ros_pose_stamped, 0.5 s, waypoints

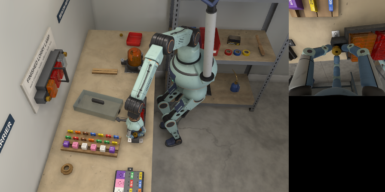R 414 480 73, 1 0 -100, -78 -63 0, 30, tips 0 -23 146, 20 12 147, -20 11 147. Base. Camera 539 1276 1323, -14 -64 -76, -98 22 0
pose: {position: {x: 0.4136, y: 0.4796, z: 0.0729}, orientation: {x: -0.902, y: 0.432, z: -0.003, w: 0.000}}
gripper: {position: 0.0302}
thumb: {thumb_x: 0.0000, thumb_y: -0.0233, thumb_z: 0.1464}
index: {index_x: 0.0199, index_y: 0.0115, index_z: 0.1467}
middle: {middle_x: -0.0201, middle_y: 0.0112, middle_z: 0.1470}
base: {forward: 0.0000, left: 0.0000, turn_left: 0.000}

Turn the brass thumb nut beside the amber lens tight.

pose: {position: {x: 0.4138, y: 0.4802, z: 0.0733}, orientation: {x: -0.902, y: 0.433, z: -0.003, w: 0.000}}
gripper: {position: 0.0050}
thumb: {thumb_x: 0.0000, thumb_y: -0.0091, thumb_z: 0.1416}
index: {index_x: 0.0025, index_y: 0.0011, index_z: 0.1396}
middle: {middle_x: -0.0008, middle_y: 0.0005, middle_z: 0.1391}
base: {forward: 0.0000, left: -0.0004, turn_left: 0.000}
